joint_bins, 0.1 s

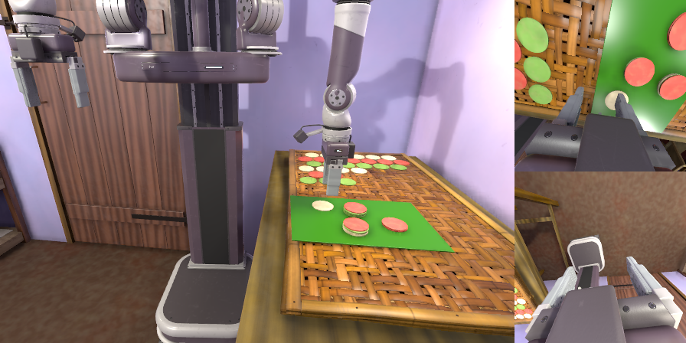R joints 7 19 15 127 0 18 -7, 348 -224 302, 0 0 -100, 0 -100 0, 94. L joints 42 40 56 86 24 -2 20, 269 379 85, -1 1 -100, 100 -7 -1, 60. Torso joints 837. Base. Camera 924 198 377, -93 -1 -37, -2 100 1

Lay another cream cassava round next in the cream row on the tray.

128 128 128 128 128 128 128 255 122 134 121 128 131 128 131 162 128 128 128 128
